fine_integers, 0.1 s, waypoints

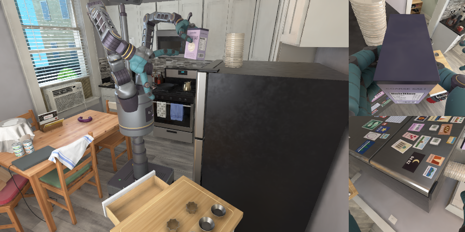R 527 -429 1553, 51 64 -58, 23 55 80, 202, tips 0 -150 209, 37 148 215, 0 148 215, -37 148 215. L 609 -55 1743, 66 -58 -47, -60 -79 13, 69, tips 0 50 232, 37 -48 235, 0 -48 235, -37 -48 235. Camera 1008 -1463 1769, -34 85 -39, 93 37 -1
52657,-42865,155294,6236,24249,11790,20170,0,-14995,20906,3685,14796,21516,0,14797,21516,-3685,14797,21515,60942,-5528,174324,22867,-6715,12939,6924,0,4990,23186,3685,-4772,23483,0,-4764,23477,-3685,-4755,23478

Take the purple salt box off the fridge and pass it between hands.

51917,-41942,155149,6856,22997,12908,20170,0,-14984,20915,3685,14800,21509,0,14800,21509,-3685,14800,21509,58662,-11708,170457,22299,-7381,12429,5473,0,3056,22714,3685,-3693,23283,0,-3689,23275,-3685,-3681,23275
